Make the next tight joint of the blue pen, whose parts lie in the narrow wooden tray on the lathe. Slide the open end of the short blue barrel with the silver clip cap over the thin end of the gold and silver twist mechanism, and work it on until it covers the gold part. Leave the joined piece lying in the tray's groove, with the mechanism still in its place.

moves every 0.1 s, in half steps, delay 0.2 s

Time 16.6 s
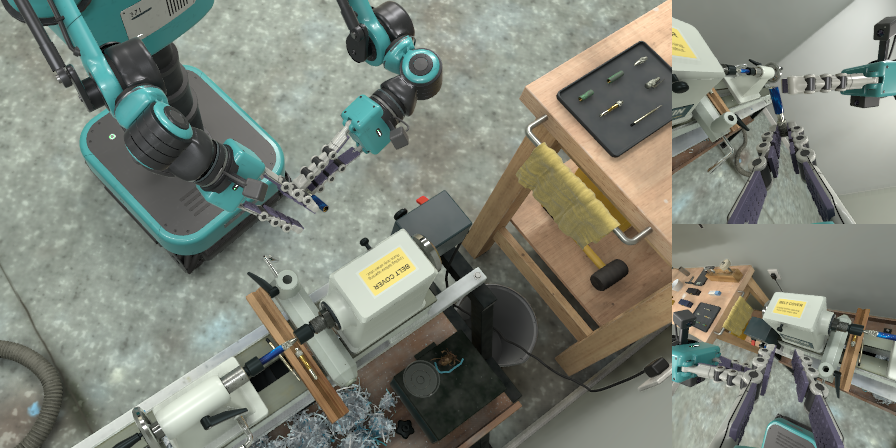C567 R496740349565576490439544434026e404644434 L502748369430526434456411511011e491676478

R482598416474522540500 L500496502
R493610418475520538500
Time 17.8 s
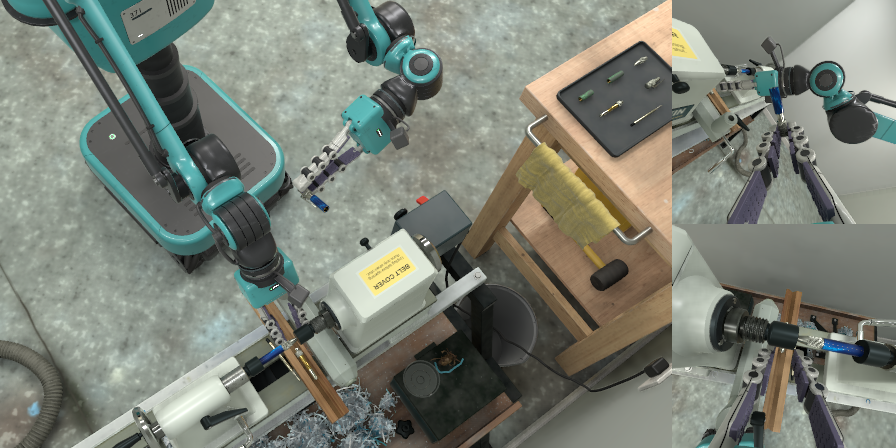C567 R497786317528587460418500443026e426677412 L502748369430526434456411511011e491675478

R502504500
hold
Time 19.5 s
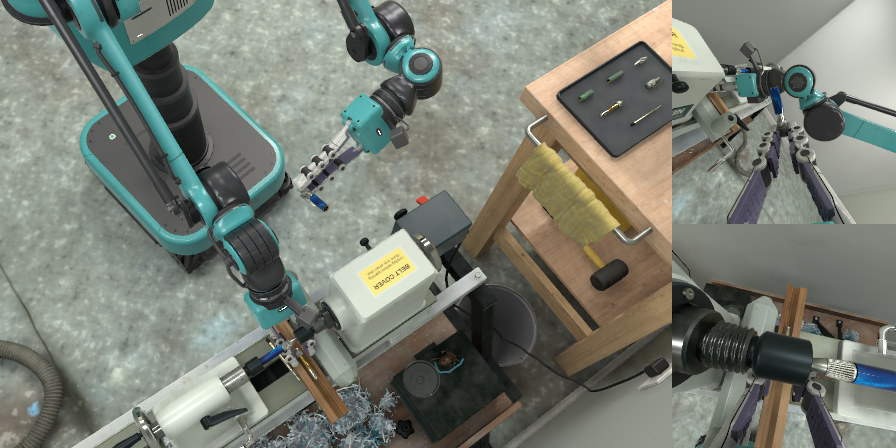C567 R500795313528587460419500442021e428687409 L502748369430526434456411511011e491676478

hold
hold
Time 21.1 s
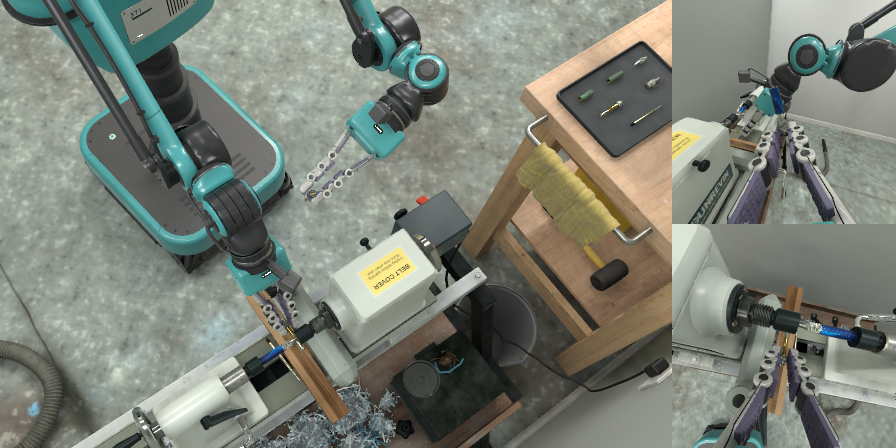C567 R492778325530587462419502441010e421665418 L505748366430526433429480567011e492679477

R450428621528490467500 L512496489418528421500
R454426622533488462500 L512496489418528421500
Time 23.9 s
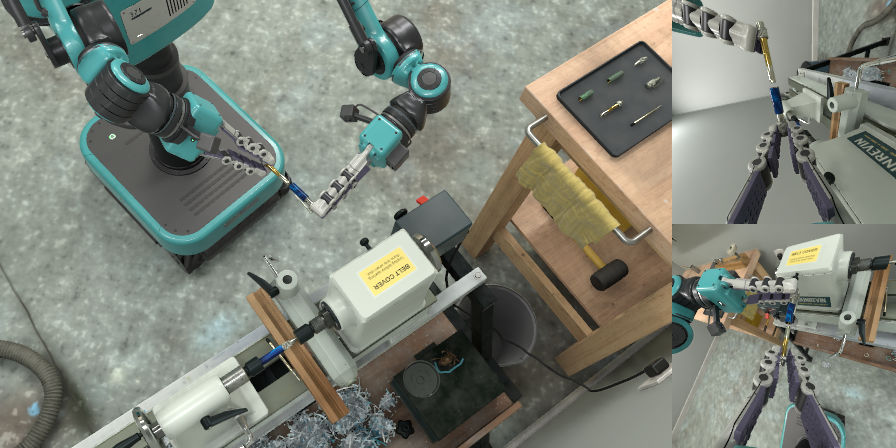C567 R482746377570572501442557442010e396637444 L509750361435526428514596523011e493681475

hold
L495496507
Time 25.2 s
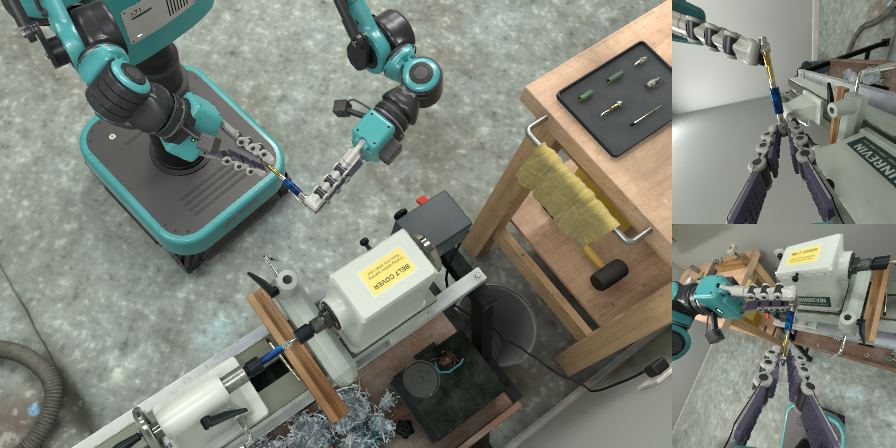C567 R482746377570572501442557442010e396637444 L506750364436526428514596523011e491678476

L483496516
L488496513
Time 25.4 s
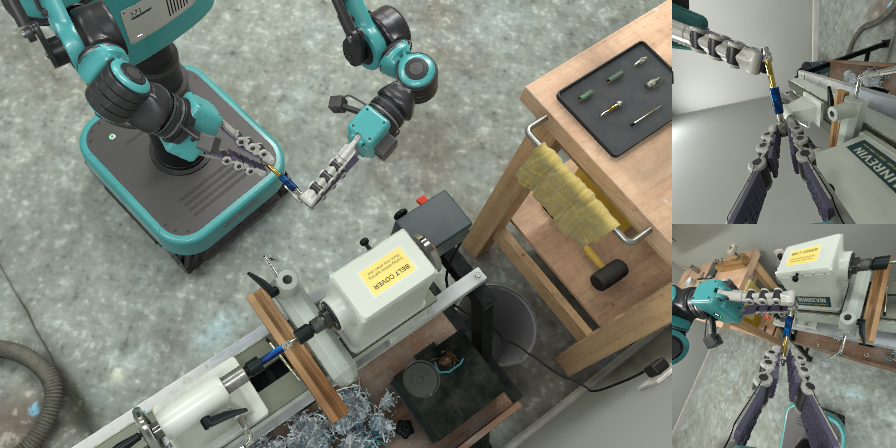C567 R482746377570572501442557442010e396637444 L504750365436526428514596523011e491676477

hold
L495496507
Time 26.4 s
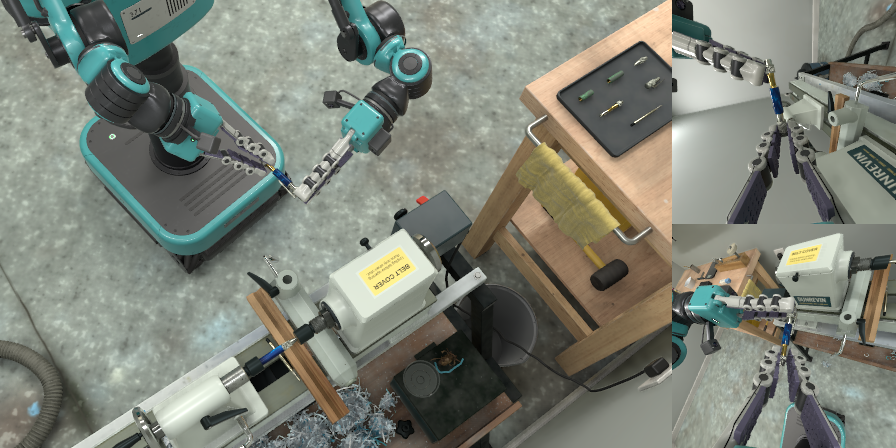C567 R482746377569572501441557442010e396637444 L502750367436526428514596523011e490675477

hold
hold
L497496503
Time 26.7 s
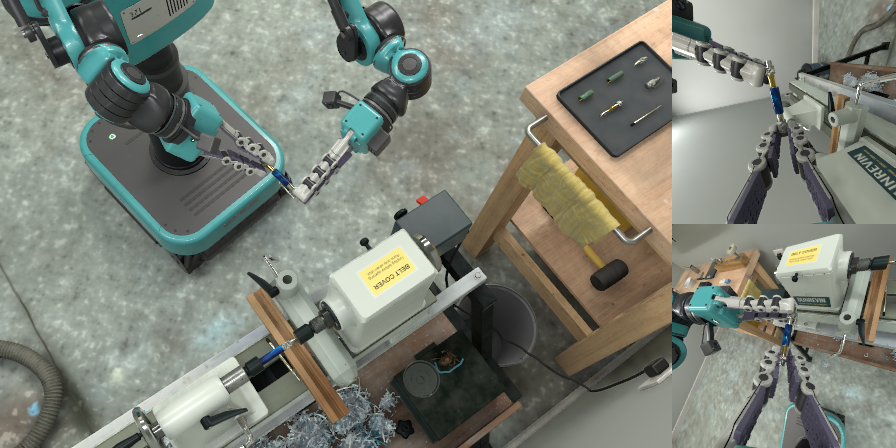C567 R482746377569572500441557442010e396637444 L502750367436526428514596523011e490675477

L497496505
L495496507
L494496509
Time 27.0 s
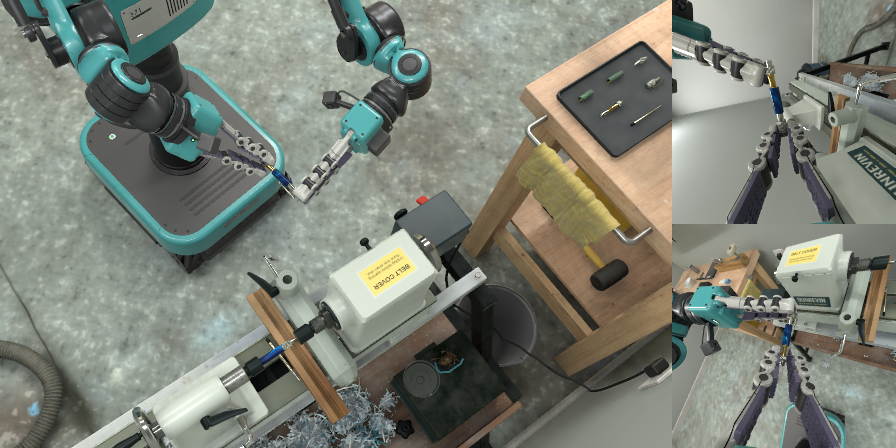C567 R482746377569572500441557442010e396637445 L502750367436526428514596523011e490675477

L490494512500502502500
L488494513
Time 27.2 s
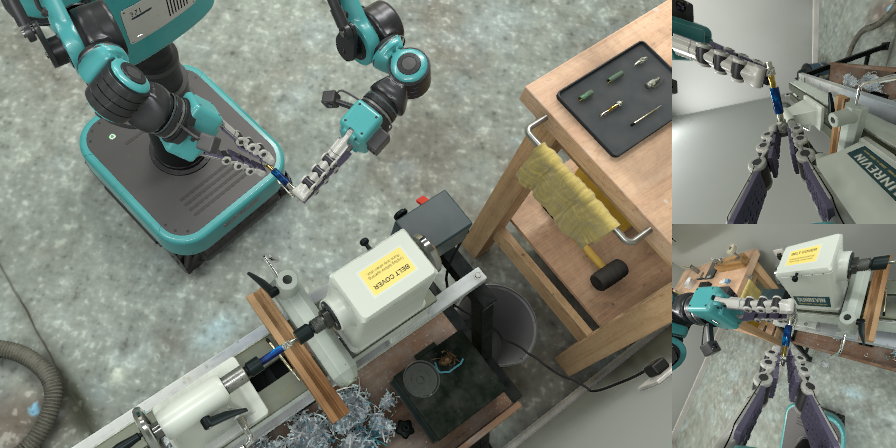C567 R482746377569572500441557442010e396637445 L502750367436526428514596523011e490674478

R500496502500500498500 L488494513
L486494513
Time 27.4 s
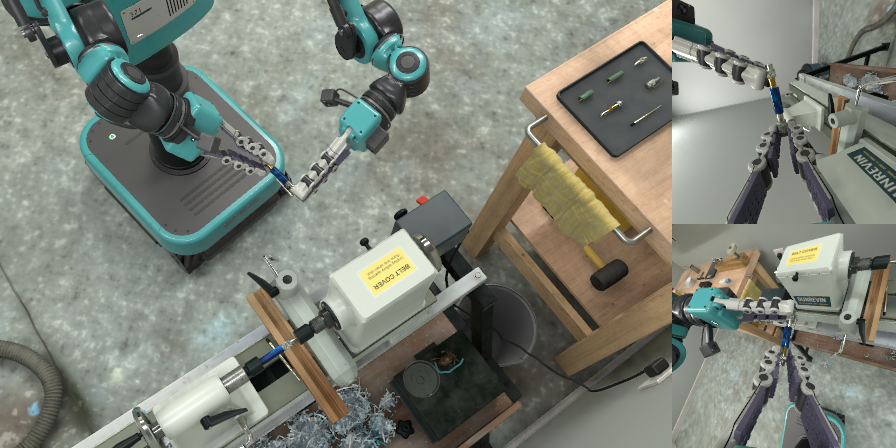C567 R482746377569572501442557442010e396637445 L501750368435526428514596523011e490674478

L486494513
L488496511
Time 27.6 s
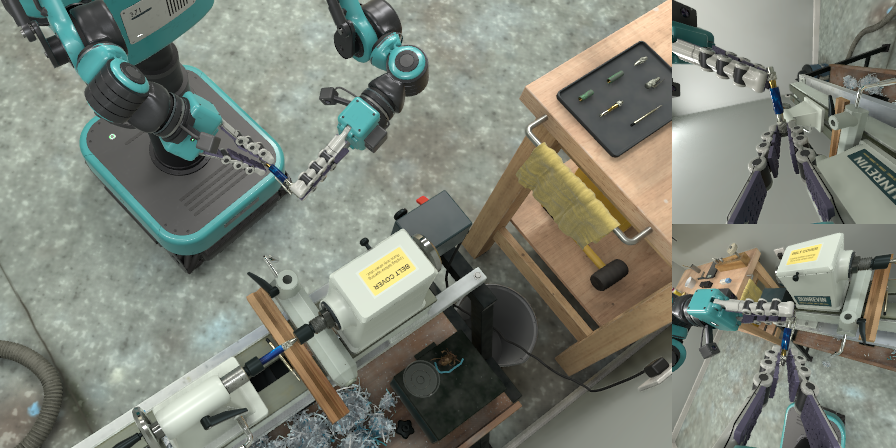C567 R482745377570572501442557442010e396637445 L500750369435526428513596523011e489673478

L490496508
L491496508
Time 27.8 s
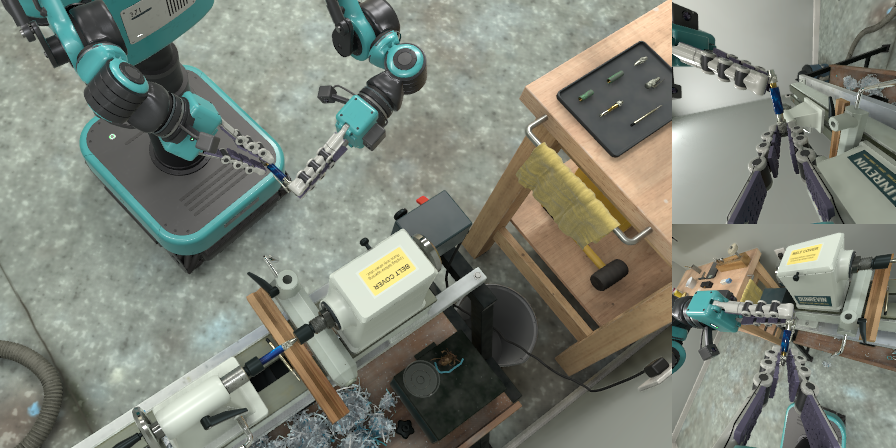C567 R482745377570572501442557442010e396637445 L500750369436526428513596523011e489672478

hold
hold
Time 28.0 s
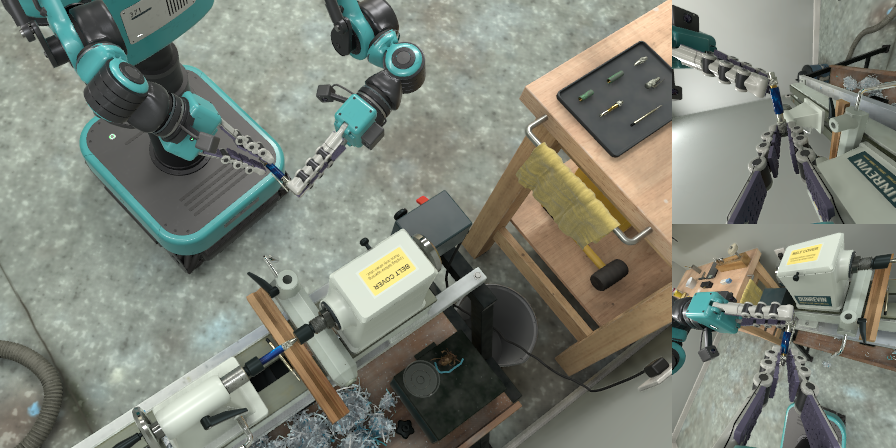C567 R482745377570572501442557442010e396637445 L499750370435526428513596523011e489672478

hold
hold
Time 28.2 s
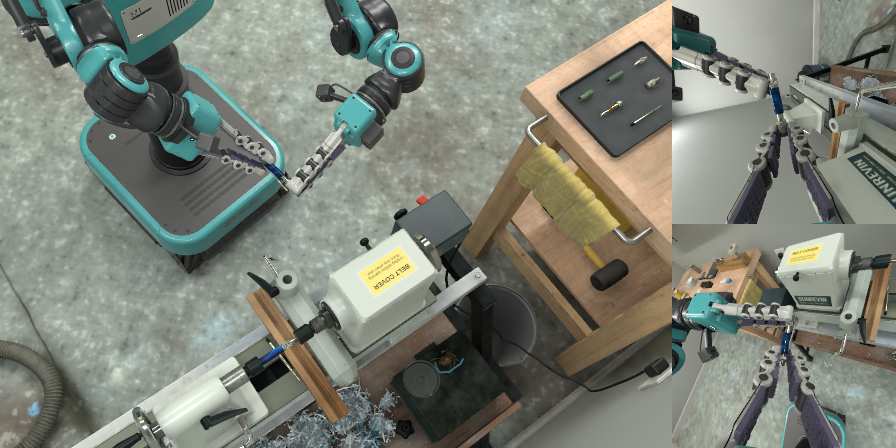C567 R482745377570572501442557442010e396637445 L499750370436526428513596523011e489672479

L495496505
L493496506
hold
L491496508
L491496508
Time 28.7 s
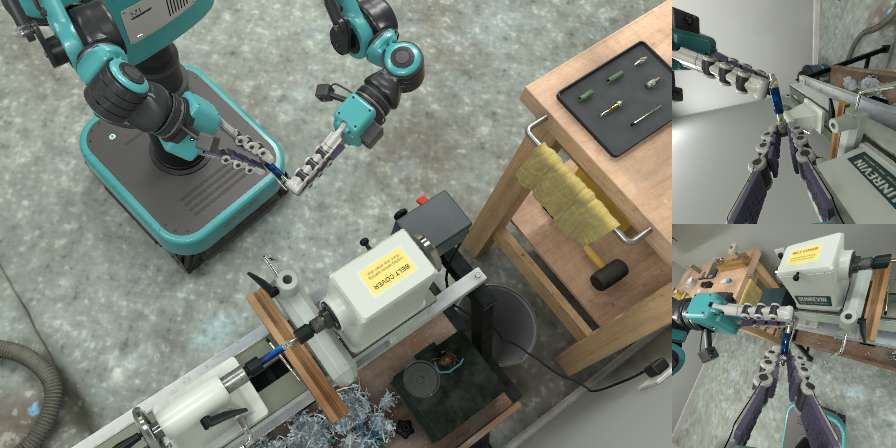C567 R482745377570572501442557442010e396637445 L499750370436526428513596523011e489672479

hold
L495496505
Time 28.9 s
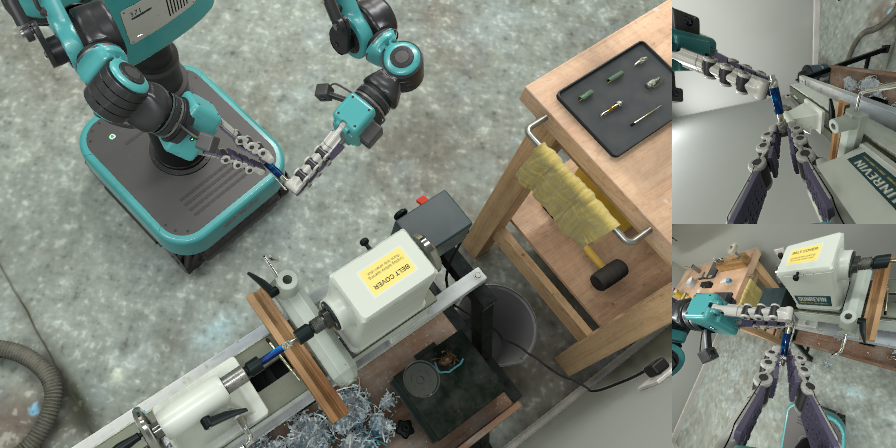C567 R482745378570572501442557442010e396637445 L499750370436526428513596523011e489672479

L497496503
L500496500500502500500
L502498498
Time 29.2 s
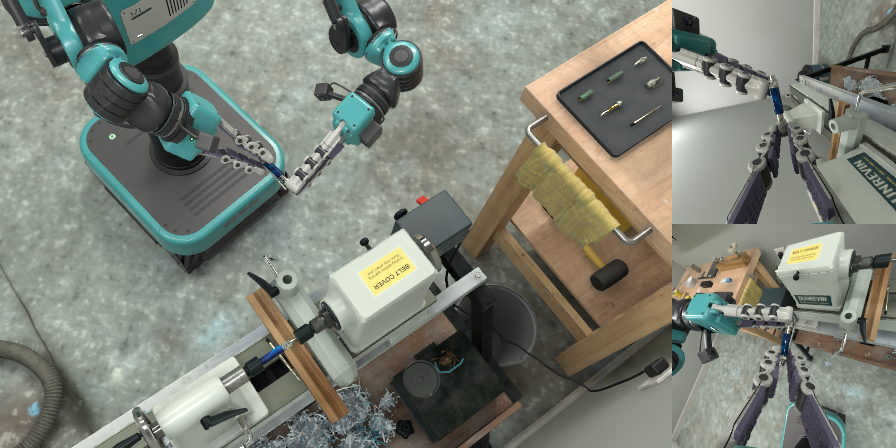C567 R482745378570572501442557442010e396637445 L499750370436526428513596523011e489672479

L504498499
L504498499
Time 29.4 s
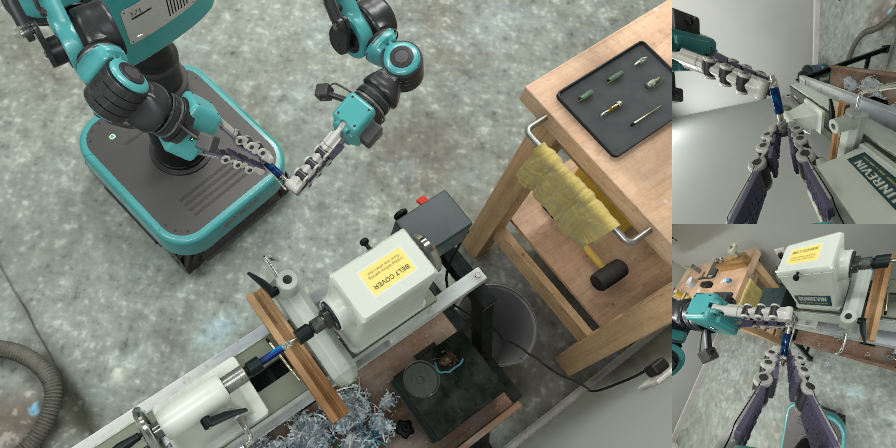C567 R482745377570572501442557442010e396637444 L499750370436526428514596523011e489672479

hold
hold
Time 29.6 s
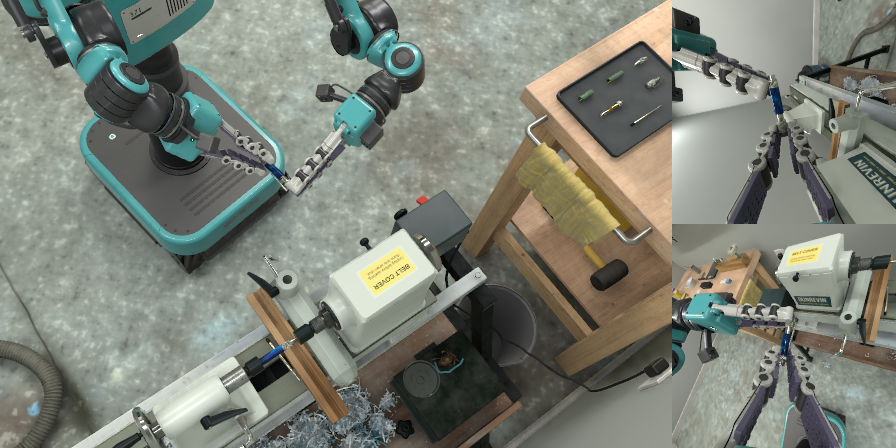C567 R482746377570572501442557442010e396637444 L499750370435526428514596523011e489673478

hold
L500496502500498498519
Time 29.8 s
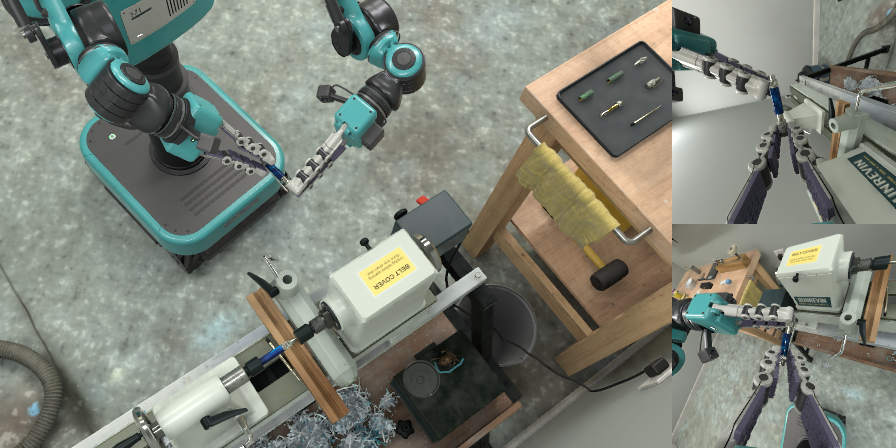C567 R483746377570571501442557442010e396637444 L499750369435526428514596523011e489673478

hold
hold
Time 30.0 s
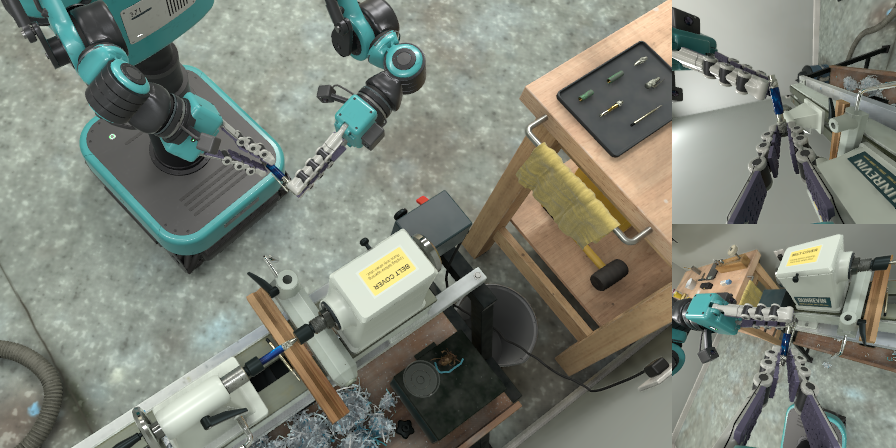C567 R483746377570571500442557442010e396637444 L499750369435526428514596523012e489673478

hold
hold
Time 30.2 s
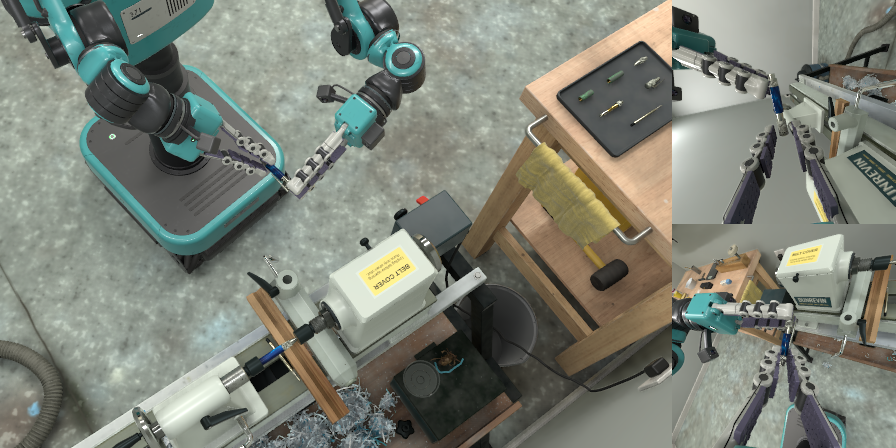C567 R482746377570571501442557442010e396637444 L500750369436526428514596523030e489672479

R498498498 L504494509
R494500493 L512492518
R487506478498500502500 L525486531
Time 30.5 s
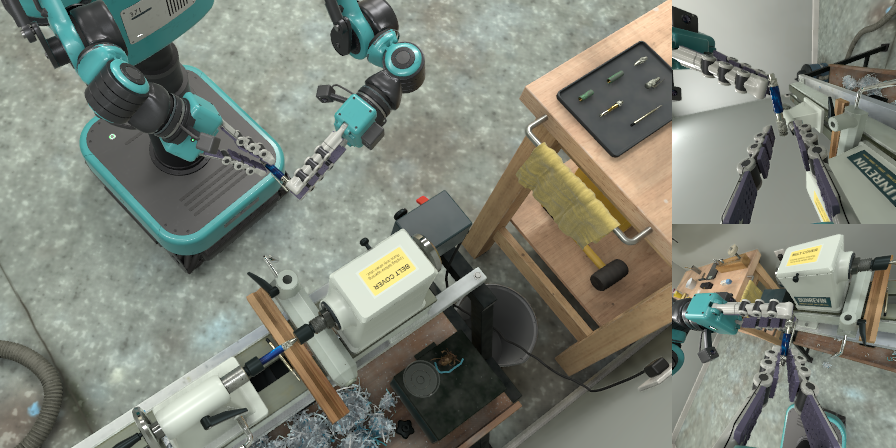C567 R482746377570571501442557442010e396637444 L500750370436526428514596523030e489672479

R480514461495502505500 L536482543
R478530435486506513500 L547478556
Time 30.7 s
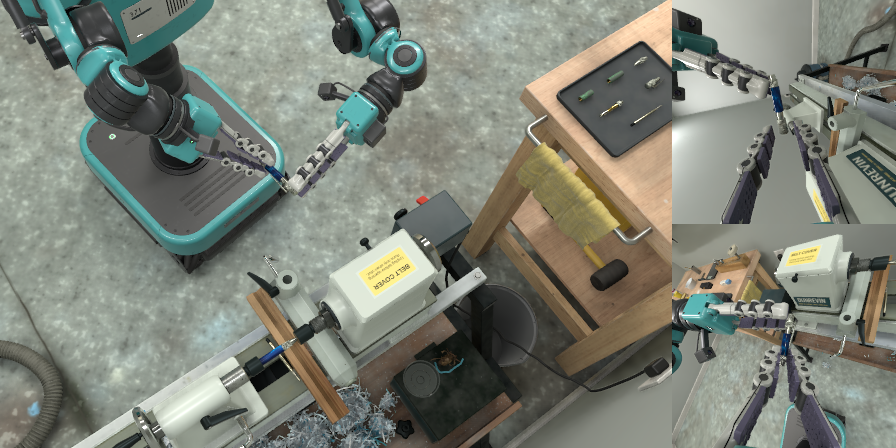C567 R482746376570572501442557442010e397638443 L501749371436526428514596523030e490671480

R482544414480508521500 L552476561
R490560396470512531500 L547478556
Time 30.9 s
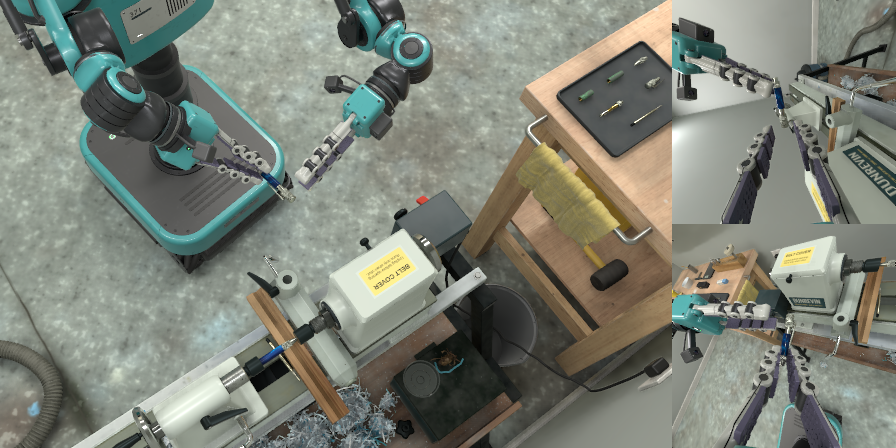C567 R480748371568573498440554441010e397639441 L505748375436526428514596523030e491670482

R500570385463514537500 L538482545
R512576383459516539500 L525486530
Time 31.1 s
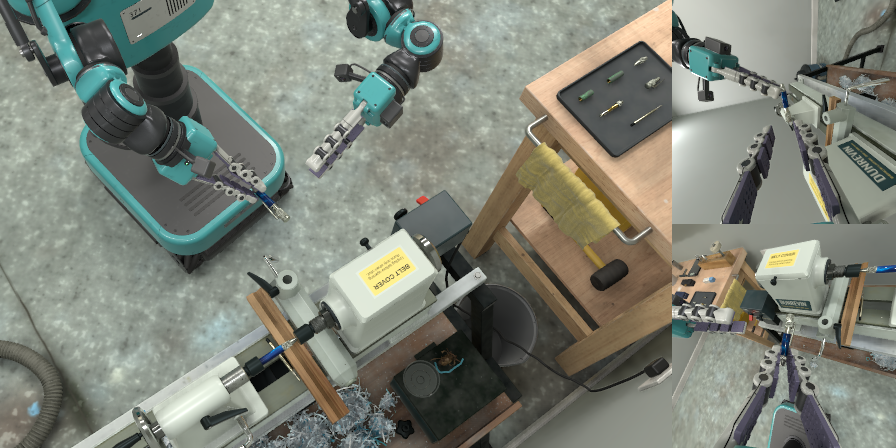C567 R479753363562578491435546440010e399641437 L509746380436526428514596523030e493669485

R520578383459516539500
R530580389463516537500 L506494507
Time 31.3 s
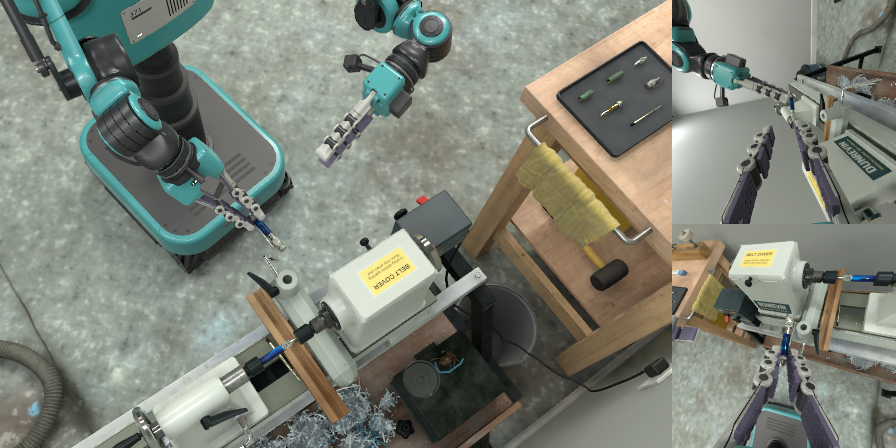C567 R479760353553582480428532438010e404645433 L512745383436526428514596523031e494668486

R539580394468514531500
R550578399474510524500
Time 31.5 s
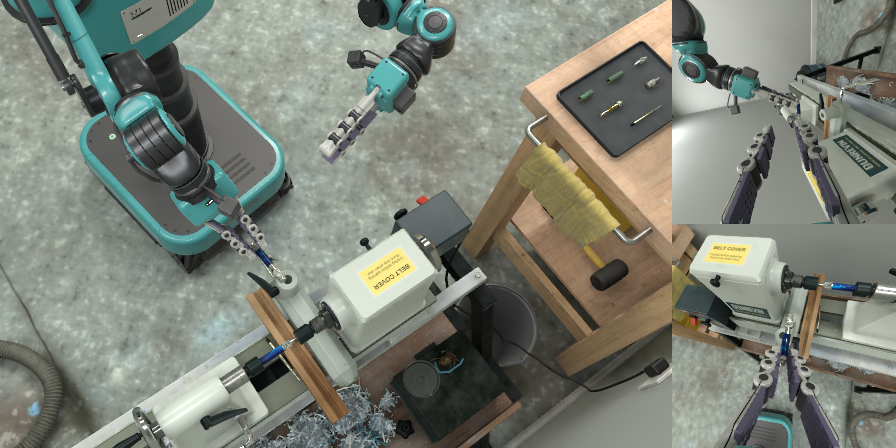C567 R481767343543585469423517439010e409650428 L512745384436526428514596523031e494668487

R559574402481506516500
R560570407
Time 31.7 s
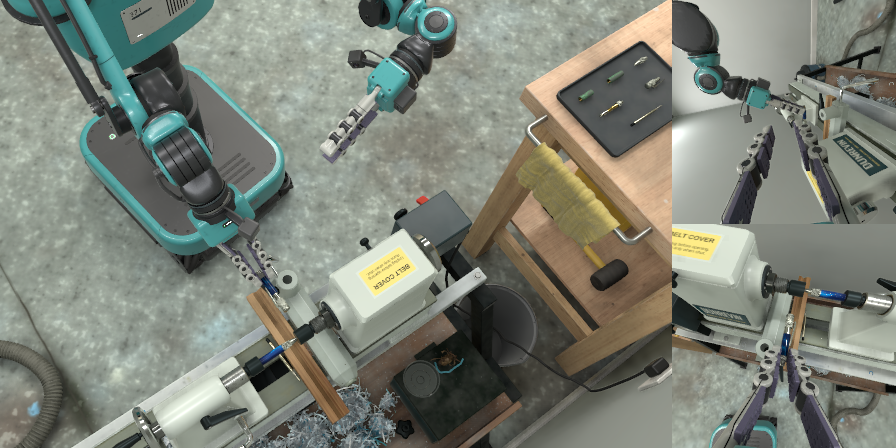C567 R485773335535585462420507441010e415656424 L512745384436526428514596523030e494668487

R560564416
R551556432496502501500
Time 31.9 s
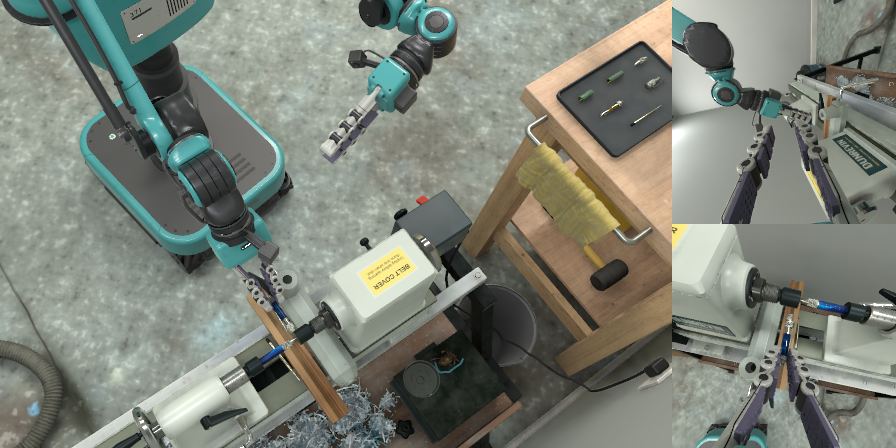C567 R490780327532585458419501441010e420665419 L513745384436526428514596523030e494668487

R542548446
R529538463
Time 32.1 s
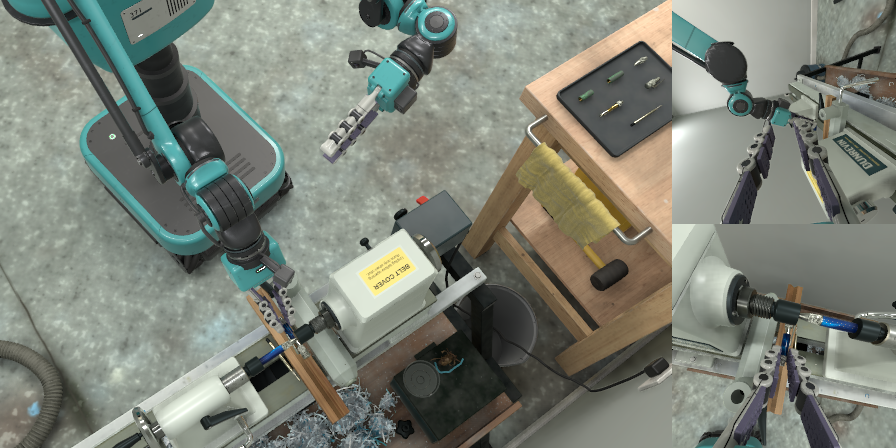C567 R495785320531585457419500442010e424672414 L513745384436526428514596523030e494668487

R520528477
R510516488
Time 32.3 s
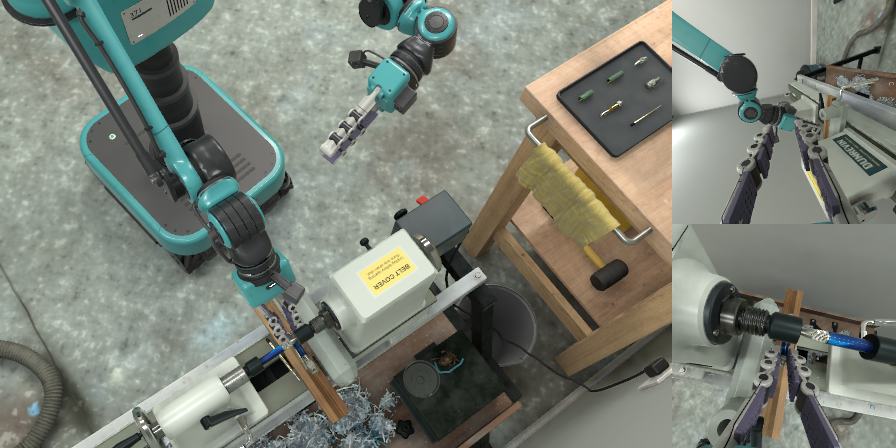C567 R498789316531585457419500442010e426678412 L512745384436526428514596523030e494668487

R505506495
hold
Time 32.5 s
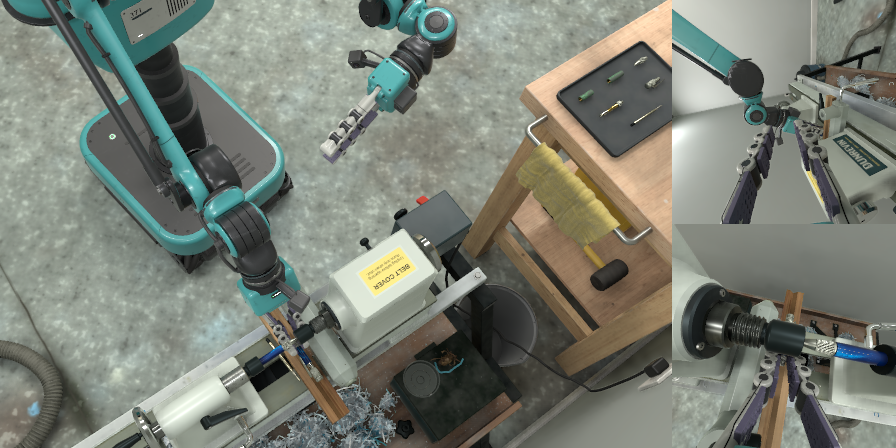C567 R499791315531585456419500442010e427680411 L512745384436526428514596523030e494668487

hold
hold
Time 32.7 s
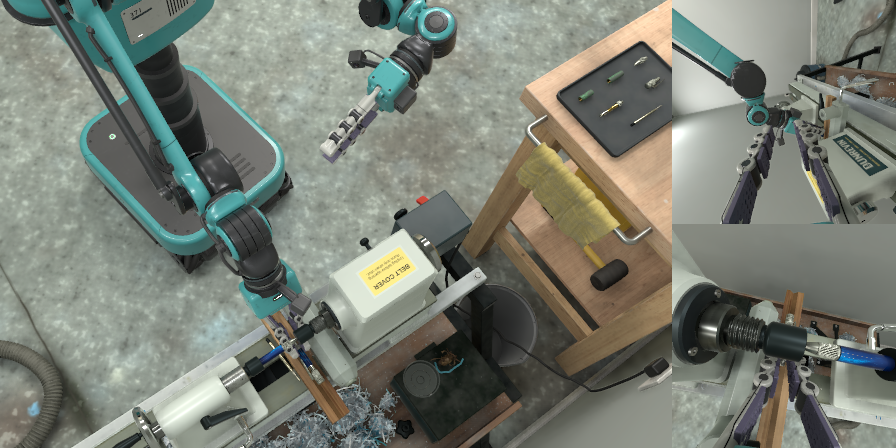C567 R499791314531584456419500442010e427681411 L512745384436526428514596523030e494668487

R500502500
R502506500
R503512497
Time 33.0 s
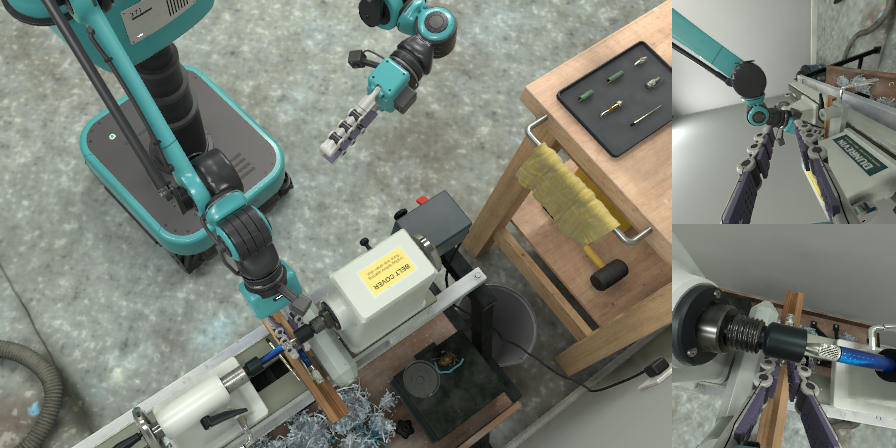C567 R499791314531584456419500442010e427681411 L512745384436526428514596523030e494668487

R503516495
R503516495500498502500
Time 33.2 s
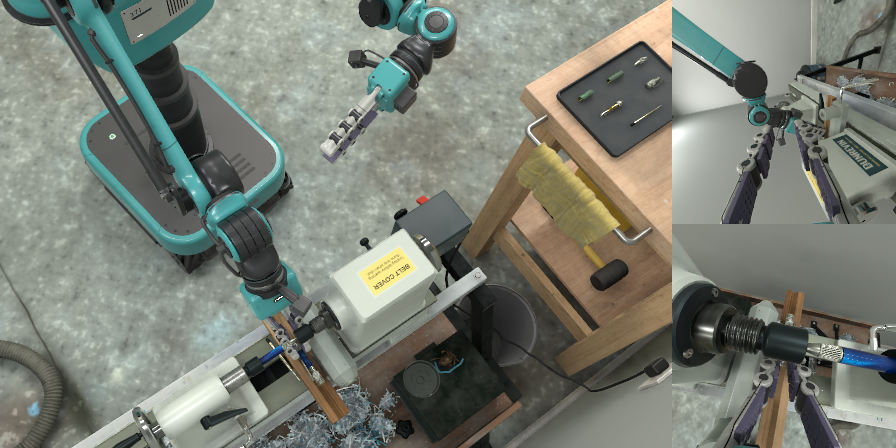C567 R499793314531584456419500442010e427682410 L512745384436526428514596523030e494668487

R503510495
R502504498
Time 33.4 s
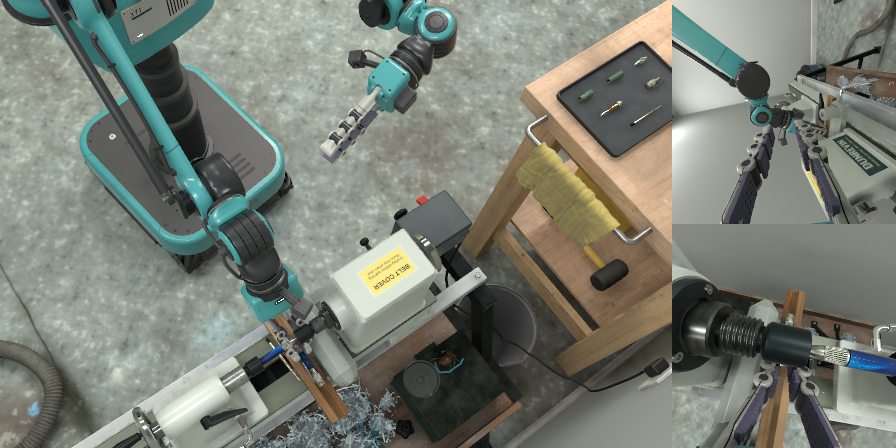C567 R500794314531585457419500442010e428684410 L512745384436526428514596523030e494668487

R500500500500500500500
hold
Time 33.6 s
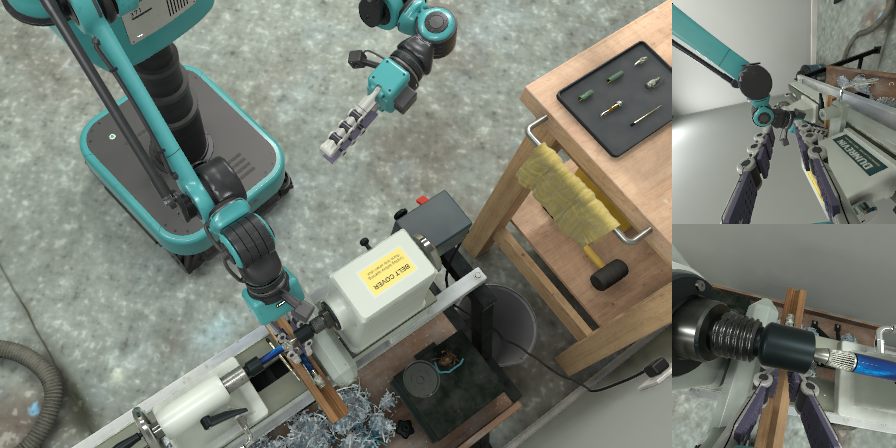C567 R500795313531585457419499441010e428685409 L512745384436526428514596523030e494668487

hold
R500496502500500500510
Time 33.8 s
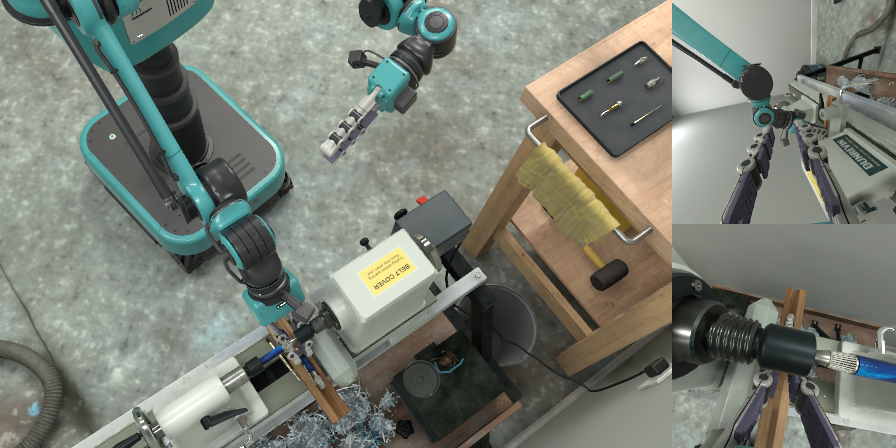C567 R500796313531585457419500441010e428685409 L512745384436526428514596523030e494668487

hold
hold
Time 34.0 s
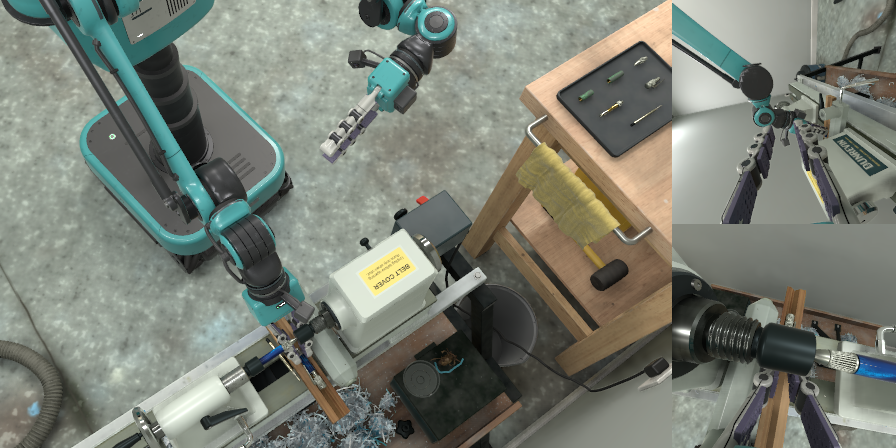C567 R500796313531585457419500441011e428685409 L512745384436526428514596523030e494668487

hold
hold
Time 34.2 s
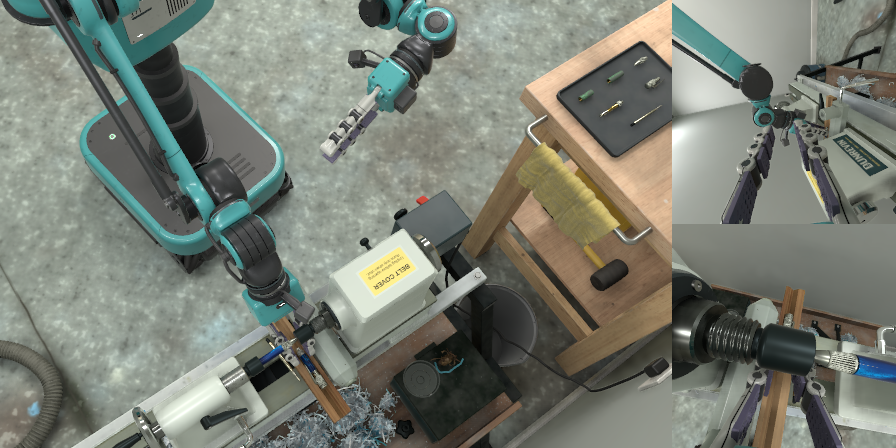C567 R500795313531585457419500441020e428685409 L512745384436526428514596523030e494668487

R498492502
R497486505
R492470512
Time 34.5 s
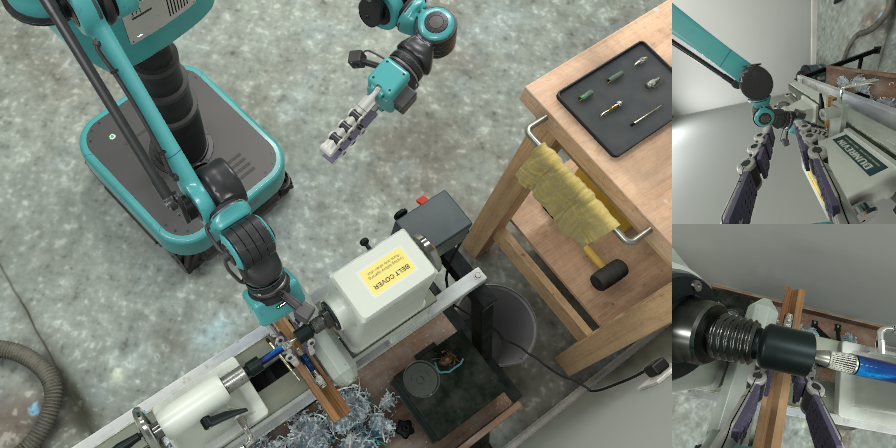C567 R500795313531585457419500441020e428685409 L512745384436526428514596523030e494668487

R486452521
R475430536
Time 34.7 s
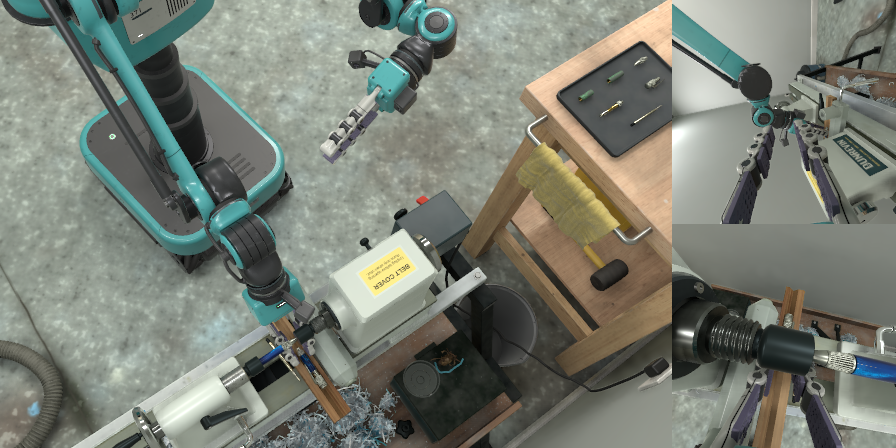C567 R500794313531585457419500441020e427684410 L512745384436526428514596523030e494668487

R467414548
R458404560
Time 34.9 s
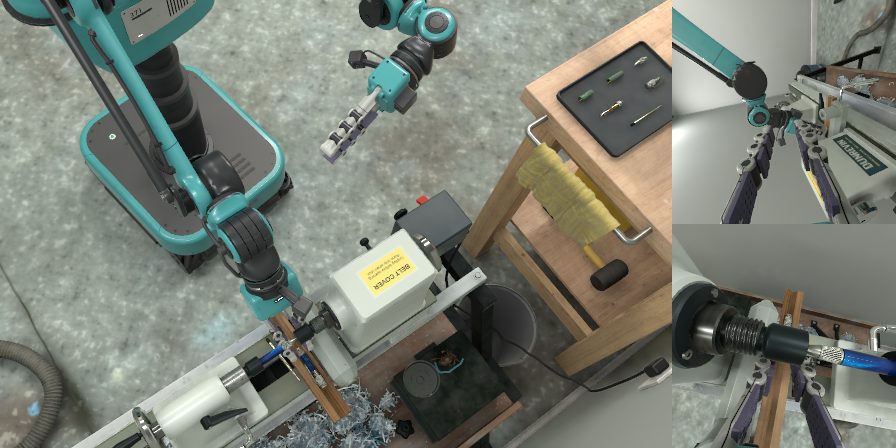C567 R498789316531585457419500441020e426679412 L512745384436526428514596523030e494668487

R451404568
R449412570
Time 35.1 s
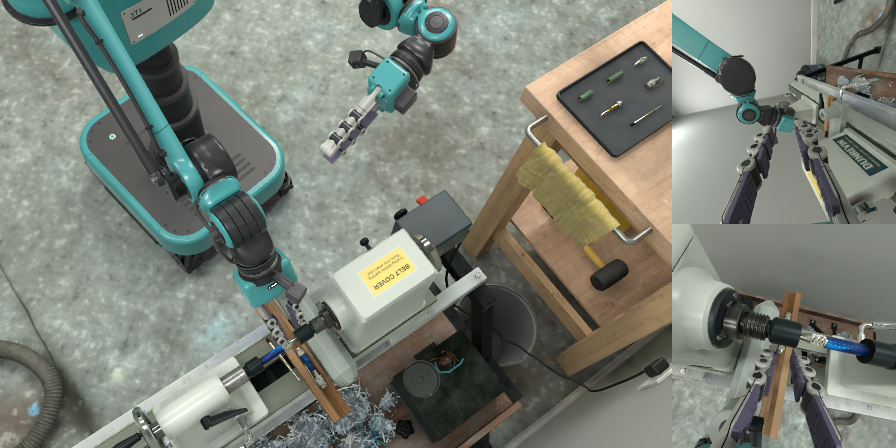C567 R495782320531585457419500441020e423671415 L512745384436526428514596523030e494668487

R453426567
R464446551
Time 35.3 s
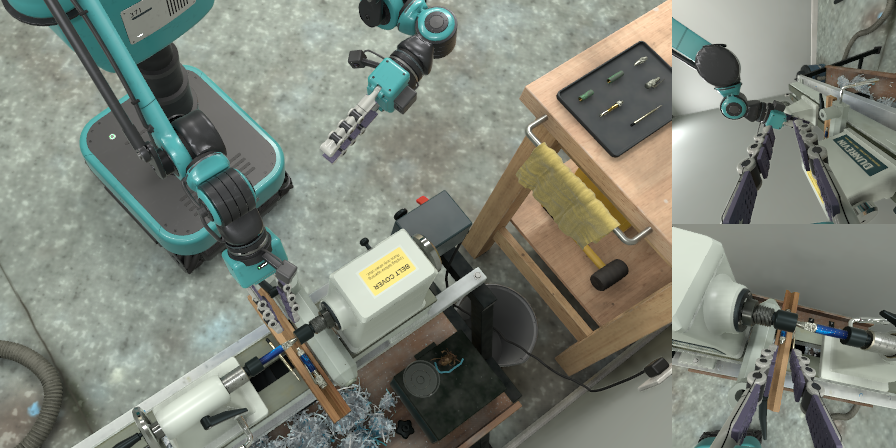C567 R491774326531585457419500441020e420662420 L512745384436526428514596523030e494668487

R476466532
R489482515
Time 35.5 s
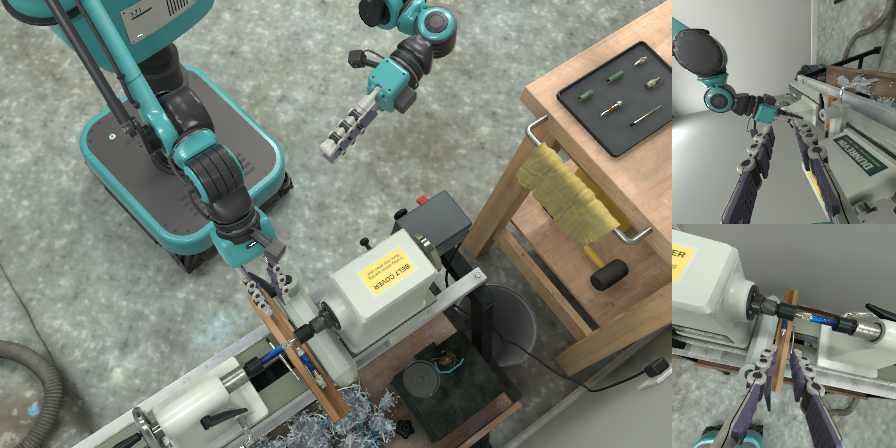C567 R488769331531585457419500441020e417657424 L512745384436526428514596523030e494668487

R495492507
hold
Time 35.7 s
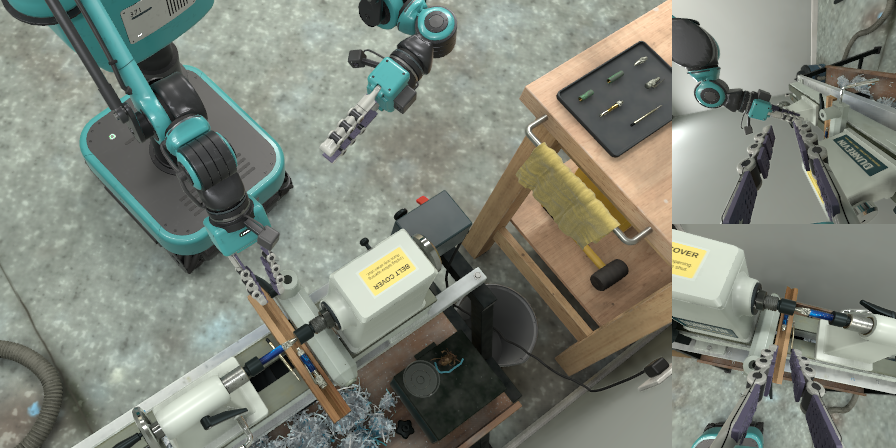C567 R486768332531585457419500441020e416655426 L512745384436526428514596523030e494668487

hold
hold
